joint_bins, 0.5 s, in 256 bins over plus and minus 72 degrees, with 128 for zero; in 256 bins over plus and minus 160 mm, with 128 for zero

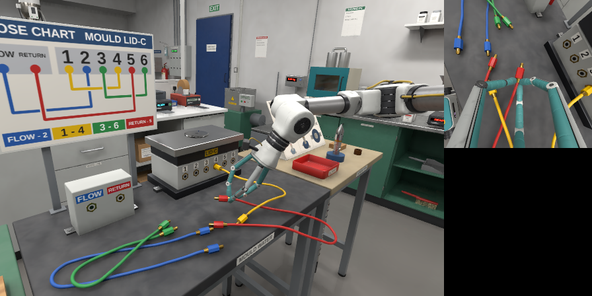R joints 81 35 -90 107 -116 58 -61, 540 62 52, 36 39 -85, 74 -67 0, 6, tips 0 -10 201, 6 6 200, -6 8 200. Torso joints 370. Base. Camera 18 479 429, 77 -55 -32, -57 -82 4

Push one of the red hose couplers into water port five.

130 129 129 129 130 130 128 0 128 128 128 128 128 128 128 128 128 128 128 128 128
